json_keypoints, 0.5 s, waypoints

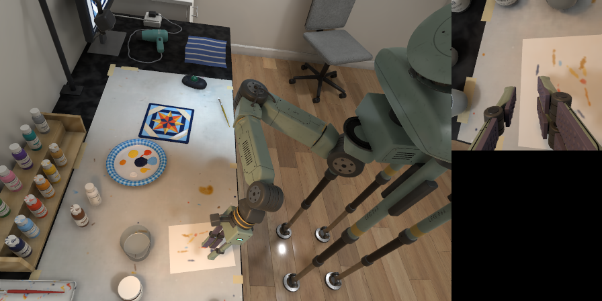R 644 262 93, 43 24 -87, 17 -97 -18, 25. Camera 727 544 907, -12 -62 -78, -99 2 14
{"arm": {"points": [591.8, 233.7, 196.9, 639.9, 284.2, 96.7, 647.4, 240.3, 88.4]}}

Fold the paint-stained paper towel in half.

{"arm": {"points": [651.9, 284.5, 165.3, 654.2, 309.3, 45.8, 660.8, 264.5, 45.1]}}
